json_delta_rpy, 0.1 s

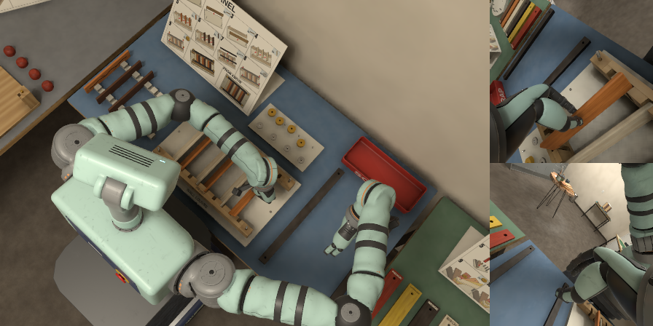R 363 -402 1047, 0 1 -100, -100 0 0, 35, tips 13 15 104, 18 63 105, 3 63 106. L 358 -131 903, 2 48 -88, -10 87 48, 0, tips 13 -30 105, 14 -46 106, 5 -37 55. Base. Camera 6 -306 2305, 27 18 -95, 67 -74 5

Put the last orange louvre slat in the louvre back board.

{"right": {"grip": 0.44}, "left": {"position": {"x": 0.1, "y": 1.6, "z": -2.3}}}
